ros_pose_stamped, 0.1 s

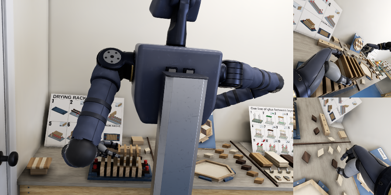R 389 -186 991, 0 0 -100, 73 68 0, 15, tips 15 26 124, 15 68 126, 6 43 74, -10 40 66, -21 39 59. L 230 172 969, -5 -97 -24, -100 4 2, 85, tips 15 6 124, 24 -94 125, 6 -95 126, -10 -43 56, -22 -42 51. Base. Camera -907 236 1491, 96 -15 -22, -13 -99 9
right_pose: {position: {x: 0.3888, y: -0.1861, z: 0.9914}, orientation: {x: -0.401, y: -0.916, z: 0.000, w: 0.001}}
right_gripper: {position: 0.0151}
right_thumb: {thumb_x: 0.0150, thumb_y: 0.0256, thumb_z: 0.1241}
right_index: {index_x: 0.0151, index_y: 0.0682, index_z: 0.1255}
right_middle: {middle_x: 0.0063, middle_y: 0.0431, middle_z: 0.0740}
right_ring: {ring_x: -0.0097, ring_y: 0.0403, ring_z: 0.0660}
right_little: {little_x: -0.0211, little_y: 0.0386, little_z: 0.0594}
left_pose: {position: {x: 0.2303, y: 0.1723, z: 0.9692}, orientation: {x: 0.549, y: -0.562, z: 0.421, w: 0.453}}
left_gripper: {position: 0.0849}
left_thumb: {thumb_x: 0.0154, thumb_y: 0.0056, thumb_z: 0.1243}
left_index: {index_x: 0.0242, index_y: -0.0940, index_z: 0.1253}
left_middle: {middle_x: 0.0061, middle_y: -0.0947, middle_z: 0.1255}
left_ring: {ring_x: -0.0102, ring_y: -0.0427, ring_z: 0.0559}
left_little: {little_x: -0.0219, little_y: -0.0416, little_z: 0.0509}
base: {forward: 0.0000, left: 0.0000, turn_left: 0.000}

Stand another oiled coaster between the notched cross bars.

right_pose: {position: {x: 0.3889, y: -0.1862, z: 0.9915}, orientation: {x: -0.401, y: -0.916, z: 0.000, w: 0.001}}
right_gripper: {position: 0.0149}
right_thumb: {thumb_x: 0.0152, thumb_y: 0.0257, thumb_z: 0.1241}
right_index: {index_x: 0.0150, index_y: 0.0679, index_z: 0.1254}
right_middle: {middle_x: 0.0063, middle_y: 0.0432, middle_z: 0.0743}
right_ring: {ring_x: -0.0097, ring_y: 0.0404, ring_z: 0.0660}
right_little: {little_x: -0.0209, little_y: 0.0386, little_z: 0.0594}
left_pose: {position: {x: 0.2293, y: 0.1715, z: 0.9692}, orientation: {x: 0.549, y: -0.562, z: 0.421, w: 0.453}}
left_gripper: {position: 0.0875}
left_thumb: {thumb_x: 0.0154, thumb_y: 0.0076, thumb_z: 0.1243}
left_index: {index_x: 0.0242, index_y: -0.0960, index_z: 0.1253}
left_middle: {middle_x: 0.0061, middle_y: -0.0967, middle_z: 0.1255}
left_ring: {ring_x: -0.0103, ring_y: -0.0430, ring_z: 0.0559}
left_little: {little_x: -0.0214, little_y: -0.0416, little_z: 0.0508}
base: {forward: 0.0000, left: 0.0001, turn_left: 0.000}
